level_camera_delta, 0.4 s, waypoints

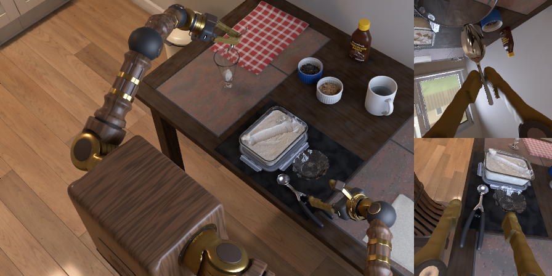R 210 1373 791, -54 54 64, 77 1 64, 66. L -19 1278 1336, 88 48 -7, 8 -1 100, 5. Camera 2277, -7 80 59, 100 9 0

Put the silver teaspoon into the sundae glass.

L493534500499500499495
